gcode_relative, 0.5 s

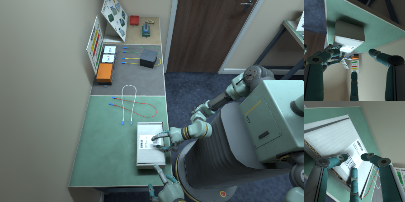R 505 -14 956, 82 0 -57, 29 -86 41, 39, tips 0 -27 146, 24 14 147, -25 14 146. L 514 173 1045, 33 -68 -66, 66 66 -35, 80, tips 0 48 147, 42 -24 147, -41 -24 147. Base. Camera 577 277 1774, -5 -55 -83, -100 3 4

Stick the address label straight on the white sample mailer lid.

T1 G91 G1 X0.2 Y0.0 Z-1.7 A0.0 B0.0 C0.0 S43.1
T1 M100 (thumb) 0.0 -3.6 1.0
T1 M100 (middle) -1.2 -1.5 0.7
T2 G91 G1 X0.9 Y-0.6 Z-0.2 A0.0 B0.0 C0.0 S80.6
